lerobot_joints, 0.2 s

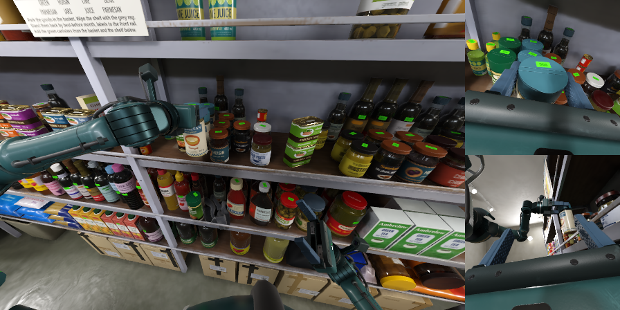R joints -1 25 -23 93 -12 75 -120, 364 -115 1083, 12 65 75, 98 -18 -1, 100. L joints 84 60 -69 133 26 -76 -107, 524 207 1291, 98 -3 -21, -3 -100 1, 70. Torso joints 495. Base. Head 10 35. Camera 116 16 1440, 81 14 -57, 17 -98 0
{"right_j1.pos": -1.3, "right_j2.pos": 25.5, "right_j3.pos": -22.9, "right_j4.pos": 93.5, "right_j5.pos": -12.2, "right_j6.pos": 74.9, "right_j7.pos": -119.7, "right_grip.pos": 91, "left_j1.pos": 84.5, "left_j2.pos": 59.7, "left_j3.pos": -68.9, "left_j4.pos": 133.3, "left_j5.pos": 25.8, "left_j6.pos": -76.4, "left_j7.pos": -107.1, "left_grip.pos": 63, "t1.pos": 494.6, "forward.pos": 0.0, "left.pos": 0.0, "turn_left.pos": 0.0, "pan.pos": 10.0, "tilt.pos": 35.0}

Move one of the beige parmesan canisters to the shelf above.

{"right_j1.pos": -1.3, "right_j2.pos": 25.4, "right_j3.pos": -22.9, "right_j4.pos": 93.3, "right_j5.pos": -12.3, "right_j6.pos": 75.0, "right_j7.pos": -119.8, "right_grip.pos": 91, "left_j1.pos": 87.8, "left_j2.pos": 57.4, "left_j3.pos": -69.1, "left_j4.pos": 136.1, "left_j5.pos": 28.3, "left_j6.pos": -80.6, "left_j7.pos": -106.0, "left_grip.pos": 55, "t1.pos": 495.5, "forward.pos": 0.0, "left.pos": 0.1, "turn_left.pos": 0.0, "pan.pos": 10.0, "tilt.pos": 35.1}
